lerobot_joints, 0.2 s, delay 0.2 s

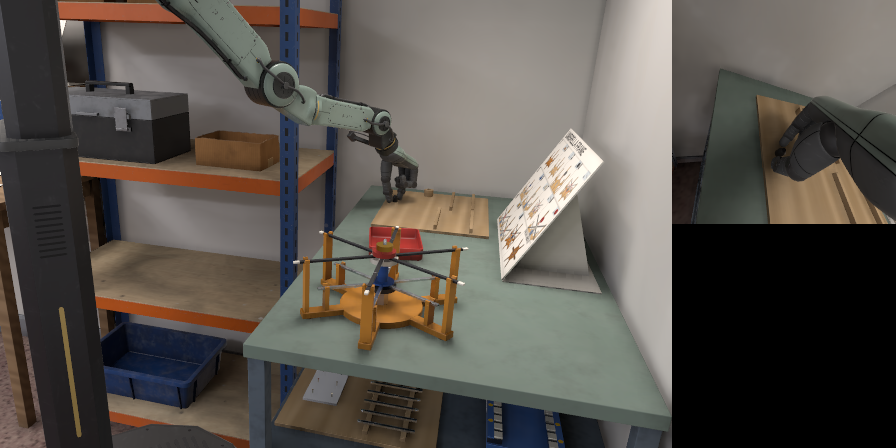R joints -11 39 40 2 -41 -3, 794 164 28, 0 0 -100, 97 23 0, 10, tips 20 36 149, 21 78 151, 8 52 90, -13 49 80. Torso joints 781. Base. Camera -128 -1138 470, 46 83 -32, 88 -48 3
{"j1.pos": -11.0, "j2.pos": 38.8, "j3.pos": 39.6, "j4.pos": 2.2, "j5.pos": -41.5, "j6.pos": -3.2, "grip.pos": 9, "thumb_x.pos": 19.7, "thumb_y.pos": 35.9, "thumb_z.pos": 149.0, "index_x.pos": 20.7, "index_y.pos": 78.2, "index_z.pos": 150.5, "middle_x.pos": 8.1, "middle_y.pos": 52.3, "middle_z.pos": 89.7, "ring_x.pos": -13.5, "ring_y.pos": 48.5, "ring_z.pos": 79.9, "t1.pos": 780.6, "forward.pos": 0.0, "left.pos": 0.0, "turn_left.pos": 0.0}

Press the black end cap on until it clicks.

{"j1.pos": -11.0, "j2.pos": 38.9, "j3.pos": 39.3, "j4.pos": 2.3, "j5.pos": -41.3, "j6.pos": -3.2, "grip.pos": 0, "thumb_x.pos": 19.8, "thumb_y.pos": 44.6, "thumb_z.pos": 149.0, "index_x.pos": 21.8, "index_y.pos": 67.9, "index_z.pos": 150.7, "middle_x.pos": 7.3, "middle_y.pos": 52.3, "middle_z.pos": 89.9, "ring_x.pos": -13.5, "ring_y.pos": 48.7, "ring_z.pos": 79.8, "t1.pos": 780.6, "forward.pos": 0.1, "left.pos": 0.0, "turn_left.pos": 0.0}
